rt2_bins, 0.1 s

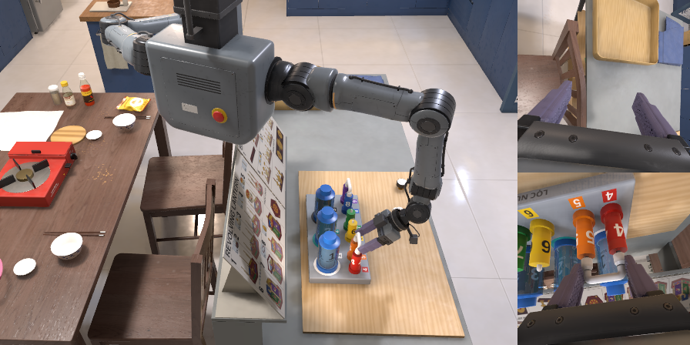R 14 -476 154, -27 67 -70, -93 -37 0, 62. L 609 327 329, 52 -22 -83, 19 -91 36, 94. Base. Camera -1018 -620 1304, 68 33 -65, 42 -91 -2

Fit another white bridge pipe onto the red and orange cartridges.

0 128 128 126 128 128 128 112 128 128 128 128 128 128 0 128 128 128
